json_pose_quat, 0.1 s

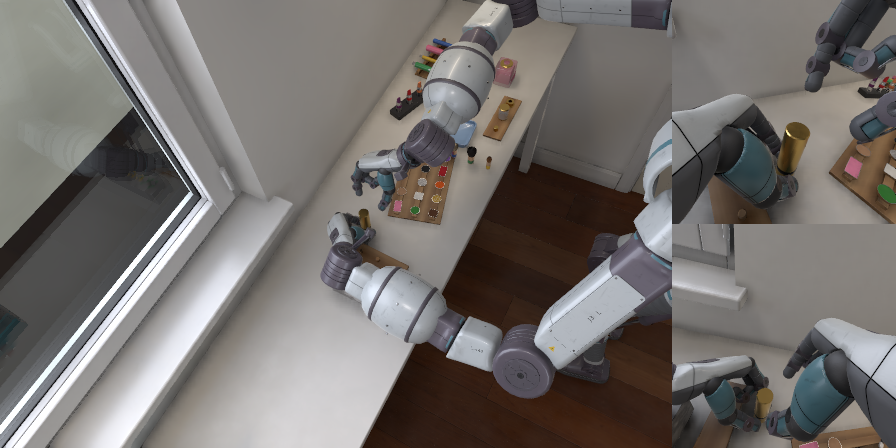R 706 200 140, 9 32 -94, 97 -26 0, 34, tips 21 21 153, 21 95 155, 8 54 93. L 723 230 20, -26 -61 -75, -92 38 1, 9, tips 22 -36 153, 24 -78 155, 9 -54 84. Base. Camera 308 856 1275, 33 -41 -85, -89 -43 -14
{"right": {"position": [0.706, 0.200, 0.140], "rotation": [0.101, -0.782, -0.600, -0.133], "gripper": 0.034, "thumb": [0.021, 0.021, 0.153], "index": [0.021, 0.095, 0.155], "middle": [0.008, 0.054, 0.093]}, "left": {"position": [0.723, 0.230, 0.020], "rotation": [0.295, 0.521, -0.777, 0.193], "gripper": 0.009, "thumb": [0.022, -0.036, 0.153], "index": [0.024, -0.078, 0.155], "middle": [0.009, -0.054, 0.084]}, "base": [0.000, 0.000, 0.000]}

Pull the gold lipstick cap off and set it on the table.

{"right": {"thumb": [0.021, 0.021, 0.154], "middle": [0.008, 0.055, 0.093]}, "left": {"position": [0.723, 0.230, 0.018], "gripper": 0.000, "thumb": [0.023, -0.053, 0.149], "index": [0.027, -0.062, 0.150], "middle": [0.009, -0.054, 0.081]}}
